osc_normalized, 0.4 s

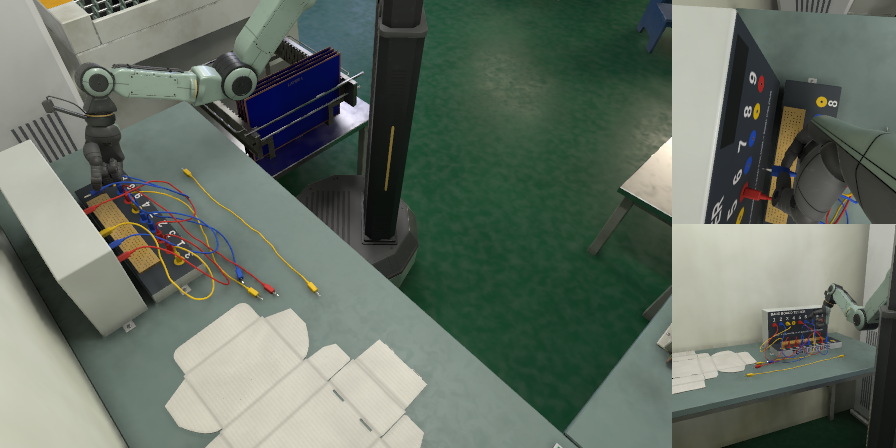R 613 482 911, -14 87 -48, 26 -43 -86, 0, tips 22 43 129, 24 69 132, 8 54 76, -13 52 67. Base. Camera 28 1259 1761, 1 -63 -78, -100 -2 0

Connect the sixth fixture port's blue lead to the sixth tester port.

[0.055, 0.051, -0.019, -0.011, 0.000, -0.010, 0.99, 0.000, 0.000, 0.000, 0.000, 0.000, 0.000, 0.000, 0.000, 0.000, 0.000, 0.000, 0.000, 0.000, 0.000, 0.000]
